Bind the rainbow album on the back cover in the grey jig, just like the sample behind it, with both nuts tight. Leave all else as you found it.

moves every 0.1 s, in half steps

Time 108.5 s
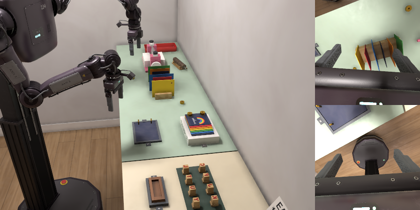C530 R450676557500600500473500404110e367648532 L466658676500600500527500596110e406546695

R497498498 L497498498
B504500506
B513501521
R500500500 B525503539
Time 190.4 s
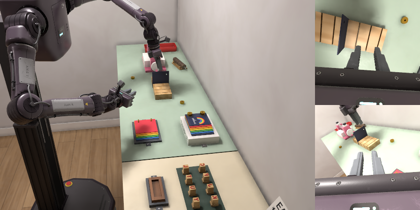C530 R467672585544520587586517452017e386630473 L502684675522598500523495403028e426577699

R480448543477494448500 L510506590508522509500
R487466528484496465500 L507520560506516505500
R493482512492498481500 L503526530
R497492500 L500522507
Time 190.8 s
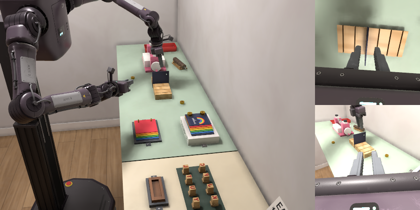C530 R464664592547519586588485455017e388629473 L504687691517598501511499401028e428578698

L497512498502500501500
hold
hold
hold
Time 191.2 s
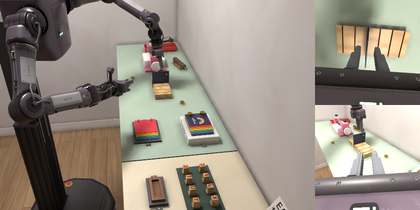C530 R464664592547518586588485455017e387629473 L503689690517599502511500401028e429579697

hold
hold
R498500496 L498498496
L498498493
hold
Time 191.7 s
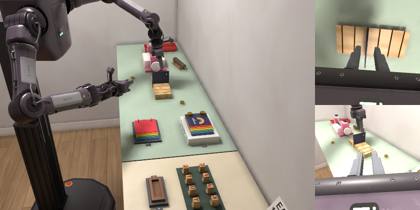C530 R464664592547518586588485455017e387629473 L504689690517599502511500401028e429579697

hold
hold
R497498498500500500511 L497508498
L497522498
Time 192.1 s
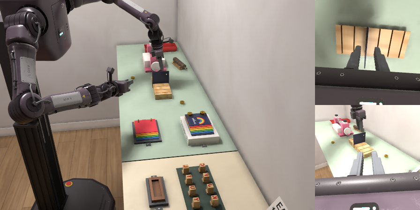C530 R464664592547518586588485455017e387629473 L503691690517599502511500401028e429580697

L497534498
L498542499
L498538499
L497526498
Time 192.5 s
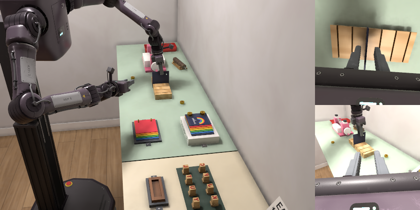C530 R464664592547518586588485455028e387629473 L504700690517599502511500401028e432584694

L497512498
hold
hold
hold
L498498499500500500472
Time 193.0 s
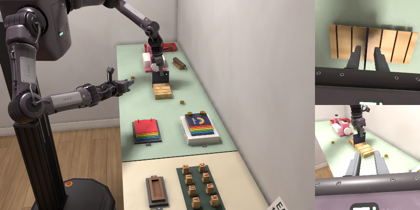C530 R464664592547518586588485455028e387629473 L503701690517599502511500401028e432585694

hold
hold
hold
hold
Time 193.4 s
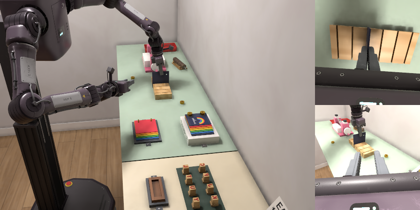C530 R464664592547518586588485455028e387629473 L503701690517599502511500401002e432585694

hold
L496494495
L496488495
L498476496498500499500
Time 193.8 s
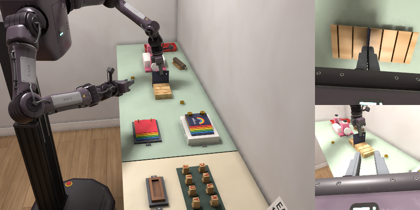C530 R464664592547518586588485455028e387629473 L503700690517599502511501401002e432585694

L498456496
L498434496
L498410496
L495394496
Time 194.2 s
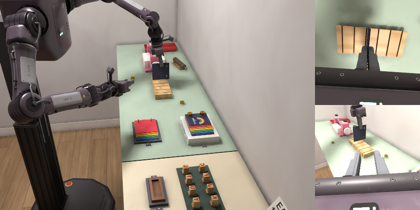C530 R464664592547518586588485455028e387629473 L504684690518598502511500401002e428579698

L490396487496496502500
L486408469492488504500e487466508
L476436439486476509500
L466462409479468512500
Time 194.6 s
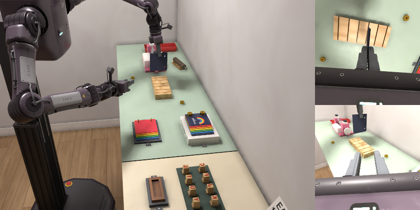C530 R464664592547518586588485455028e387629473 L500667680514599495524492403002e423572701

R500500497 L458482390474462515500
L455488383471458518500
L455490381472456521500
L453490379475456524500e517506490
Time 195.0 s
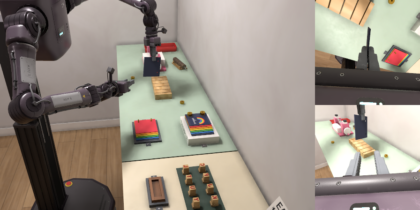C530 R464664592547518586588485455028e387629473 L491665655504597478555479419002e423574701

L453490379476458525500e520506487
L455488381475458526500e518510489
L457488385477460528500e519514484
L460490394480464527500e521516486
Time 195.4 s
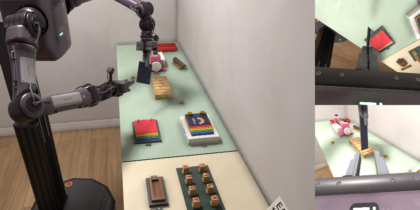C530 R464664592547518586588485455028e387629473 L481663629494592461580481443002e427576699

L470492420484472521500e517514490
R499498502 L479494449492480514500
R504500511 L489494474495490506500
R511504526
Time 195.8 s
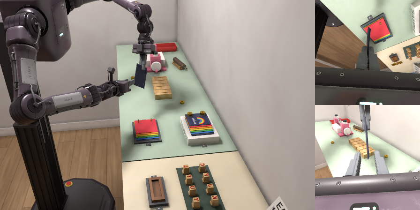C530 R465664593547518586588485455028e388630474 L478661619492589455588485455002e429578698

R520508543
R526510552 L499500502
R523508545 L497500500
R514506531
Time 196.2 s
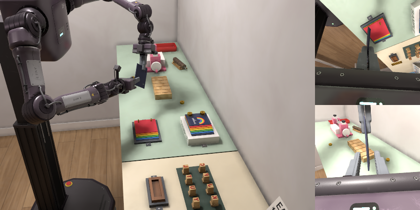C530 R471666604547518586588485455028e393636483 L478662620492589454588485455002e429578698

R505502514
R499500502
hold
hold
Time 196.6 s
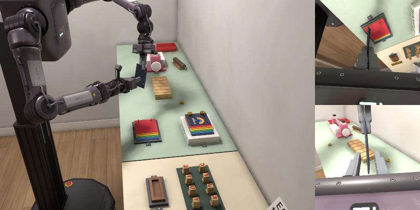C530 R471667605547518586588485455028e394638485 L478662620492589455588485455002e428578698

R500498497500500500472
hold
hold
hold
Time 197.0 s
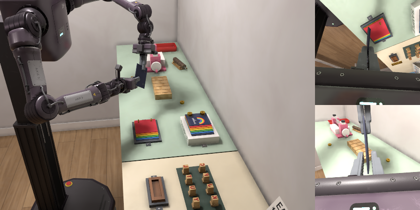C530 R471667605547518586588485455008e395638485 L478662620492589454588485455002e428578698

hold
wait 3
L498498499500500500526
hold
hold
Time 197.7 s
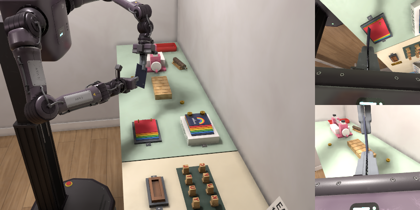C530 R471667605547518586588485455002e395637485 L478662620492589454588485455002e429578698

hold
hold
hold
R495502496 L497494500
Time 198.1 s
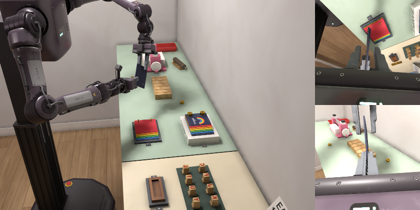C530 R471667605547518586588485455002e395637485 L478662620492589454588485455028e428578698

R496508492 L499486504
R497518480506502509500 L500482503501500498500
R498532466512502521500 L502486494505500494500
R500546450521504538500 L506502475507498488500
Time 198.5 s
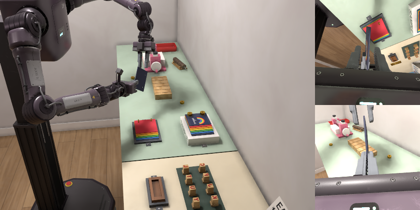C530 R471671601547519587588494454002e393637483 L479659620494589456588484455028e428577698

R504558438529506557500 L507528450509496482500
R510562430534506568500 L508548436512494477500
R511562428535506574500e501496498 L510554430514494475500
R511562428533508575500e505498504 L511554428512494474500
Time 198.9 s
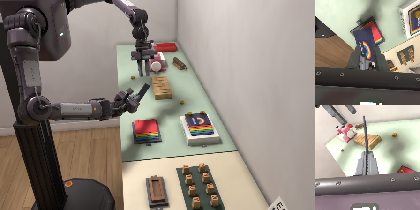C530 R473685587541519589576547455002e390637482 L481668608509593463586474456028e435580692

R511562428532508577500e508502509 L509556429512494474500
R509564432532508577500e516506515 L507556430514494475500
R509562432531508576500 L509554432515494474500
R509558439525508569500 L509554432515494474500
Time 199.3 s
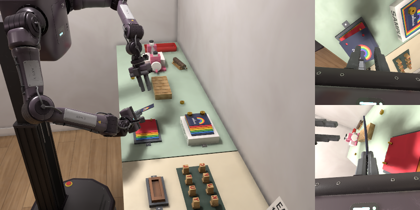C530 R476699571536520591532589469002e393637484 L484680593528592474582463457028e446587678

R506552452519506554500 L510554430514494475500
R503540470512504534500 L509552434515494476500e534540398
R501524486505502516500 L508550436515494476500e527536398
R500512497501500506500 L505540446511496478500
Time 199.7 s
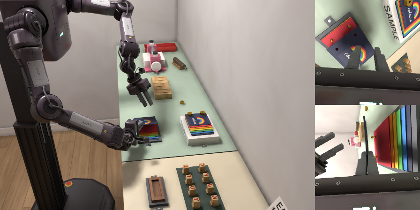C530 R477708563533520592503597478002e398638488 L487693577546588486576453455028e453596656

L502526464508498486500
L500514483503498492500
hold
L499500502
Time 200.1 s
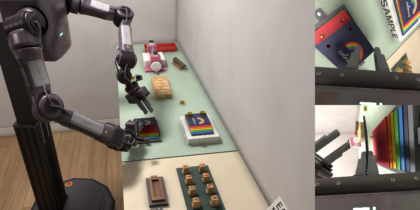C530 R477708563533520592503597478002e399638489 L487697572552585490574450455028e454600648

L499500502500500500500
hold
L499498502
hold
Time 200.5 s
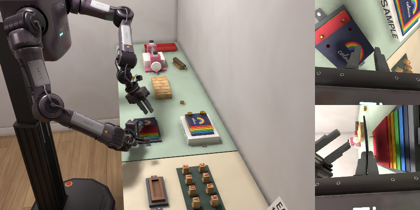C530 R477709563533520592503597478002e399638489 L487697572552585490574450455028e453600647

hold
R496498505 L498498506
L500498507
hold
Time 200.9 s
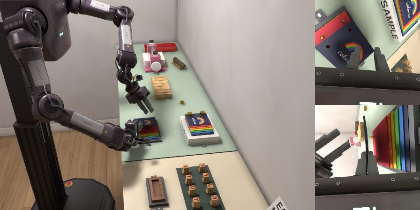C530 R477709563533520592503597478002e399638489 L488697572552585490574450455028e453600648

hold
R498498509
R500500517
R499502524
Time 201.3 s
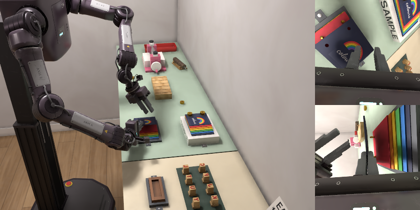C530 R477709565533520592503597478002e399639490 L488697572552585490574450455028e453600648

R500502527
R499504522
R497506510500500500500
R498506503
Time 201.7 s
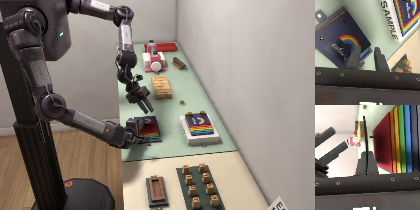C530 R477710569532520592503597478002e400640492 L488697572552585490574450455028e453600648

R499508502
R499508502
R499508502
R497508500
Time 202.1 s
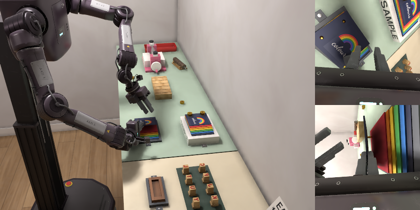C530 R478712569533520592503597478002e401640494 L488697572552585490574450455028e453600648

R496508502
hold
hold
R498500503502500501515
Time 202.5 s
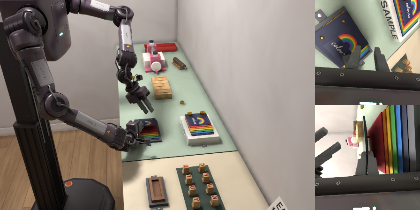C530 R477713569533520592503597477002e402640494 L488697572552585490574450455028e453600648

hold
hold
R498500503501500498500
hold
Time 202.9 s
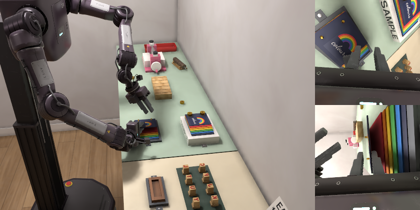C530 R478714569532521592502597477017e402640494 L488697572552585490574450455028e453600648

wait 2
R498498499
R498498496
R500498483
R502498471
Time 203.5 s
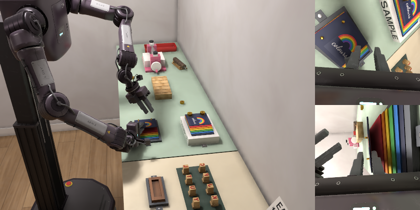C530 R478714567533520592502597478017e402640494 L488697573552585490574450455028e453600648

R501496476
R499494492500498500500
R497498508
R496502519
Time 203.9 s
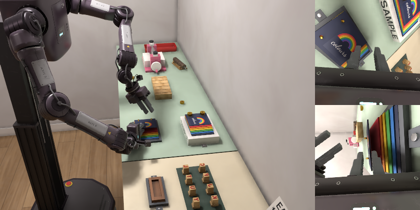C530 R478714565532520593502597478017e403639493 L488697572552585490574450455028e454600648

R496502519
R495498514
R495486504
R493472492498500499500
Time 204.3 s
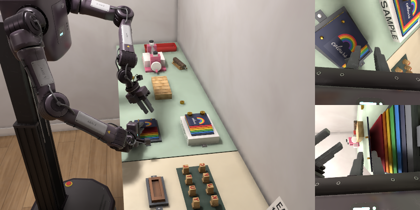C530 R478712567532520593502597478017e402640493 L488697572552585490574450455028e454600648

R491458478495500494500
R490452470490498487500
R494460471474496471500 L496498502
R501476476458490453500
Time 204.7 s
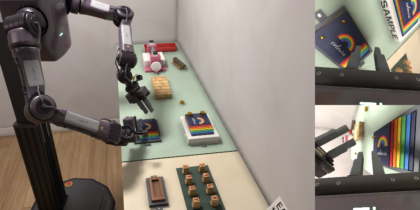C530 R477704561534529590519591464017e394636483 L487697572552585490574450455028e453600648

R506488479445484441500
R509494482438480436500e504462458
R509496484435474436500
R510496483434468438500
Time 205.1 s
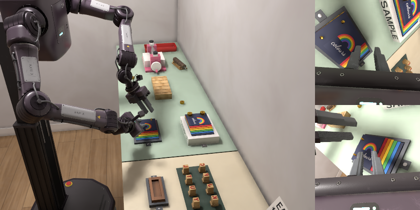C530 R479702556538551577563547438017e394628474 L488697572552585490574450455028e453600648

R507496480433464442500
R507494480433460447500
R507494480432454451500
R507496480433450457500
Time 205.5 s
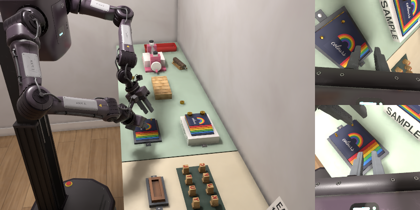C530 R481702552540570558588486455017e398621469 L487697572552585490574450455028e453600648

R507496480432448461500
R507494480431444465500
R507492480432440471500
R507492480432438477500
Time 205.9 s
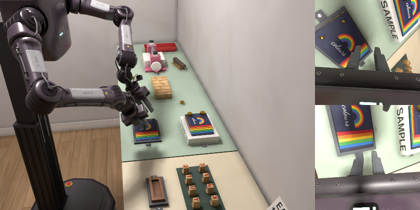C530 R483701547539585535588454512017e406616469 L487697572552585490574450455028e453600648

R506494479433436482500
R506492479432434487500
R506490479435434493500e566478532
R504490481440436500500
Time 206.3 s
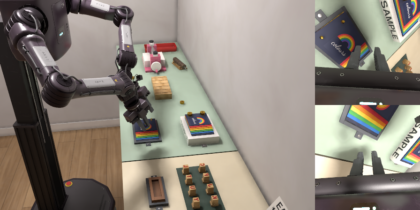C530 R485699542536593509563469572017e417612474 L487697572552585490574450455028e453600648

R505492484454450501500
R502494491470468503500
R498496496486486502500
R497498500
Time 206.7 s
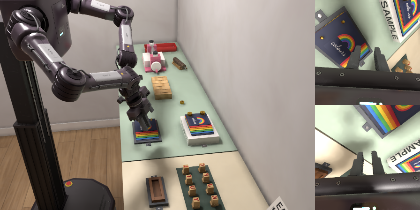C530 R486698540534594498546485587017e424610478 L488697573552585490574450455028e453600648

R496500499500500500500
hold
hold
B503501506
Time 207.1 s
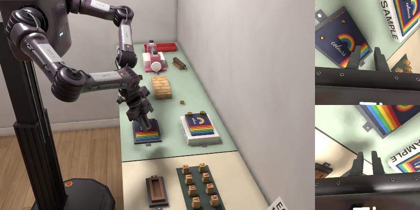C530 R486698539534594499546485588017e424610478 L487697573552585490574450455028e453600648

B508501518
B514502531
B518503542
R504500505 B523505551
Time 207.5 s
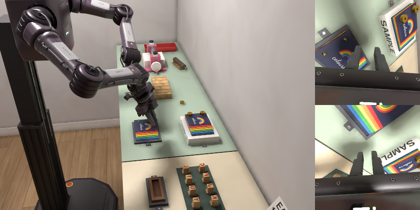C530 R496698553534594502537485592017e438610485 L494697586553585495578450463028e453600656

B527506560
B530506567
B531507572
B532507575
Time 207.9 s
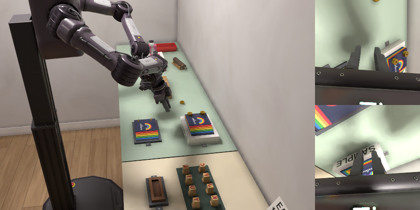C530 R513698585533594509517485597017e469610504 L504697617552585506584450480028e449600676

B532507575
B532507574
B531507570
B528506565
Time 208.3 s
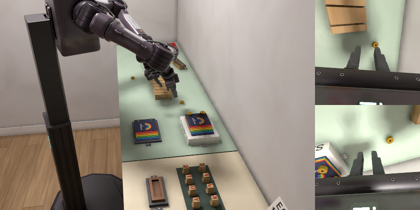C530 R522698621530594516495485599017e498610533 L507697650550585518586450499028e440600696

B524505557
B521505549
B516503537
B511502526
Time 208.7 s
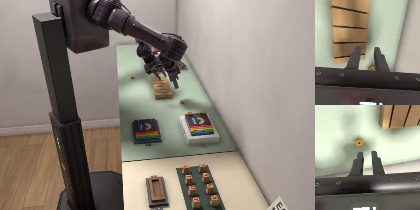C530 R524698644527594520481485597017e514610556 L505697671547585524586450511028e432600708

B506501514
hold
hold
hold
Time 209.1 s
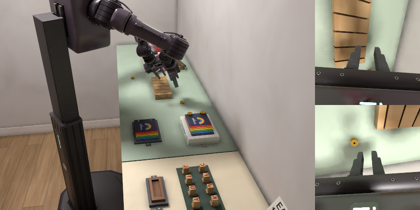C530 R524698646527594520480485597017e516610560 L504697673547585525586450512028e430600710

hold
hold
hold
hold
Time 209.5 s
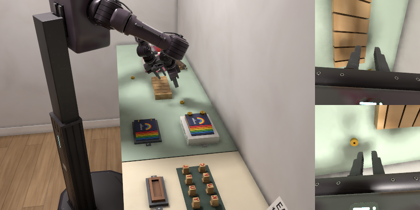C530 R524698646527594520480485597017e516610560 L505697673546585525586450512028e430600709

hold
hold
R500500497494490501519
R504504495489476502500
R510510493483456502500
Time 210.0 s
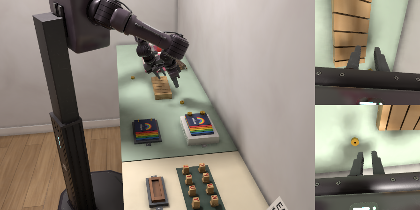C530 R524699646525595519472489595022e516609561 L504697673547585525586450512028e430600710

R514516491476438505500
R517518488472426507500
R517518488473422510500
R516518485476422512500
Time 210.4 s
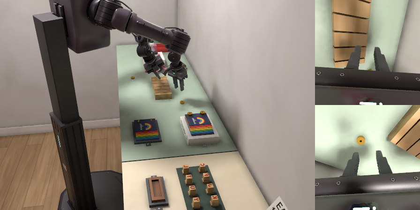C530 R529703643512599510427502569036e518606568 L505697673546585525586450512028e430600710

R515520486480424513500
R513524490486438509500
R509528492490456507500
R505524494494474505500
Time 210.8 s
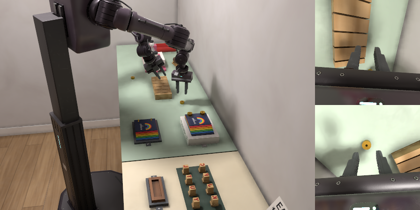C530 R532709641501600501404501528036e518604576 L504697673546585525586450512028e430600710

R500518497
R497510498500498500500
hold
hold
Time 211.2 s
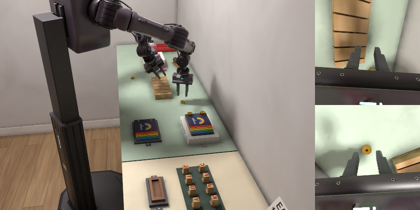C530 R532712641500600500403500524036e517605578 L504697673547585525586450512028e430600710

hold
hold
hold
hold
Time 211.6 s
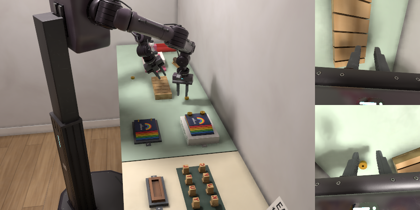C530 R532712641500600500403500524036e517605578 L504697673546585525586450512028e430600710

R503504510
R512510521
R519518534
R523522542
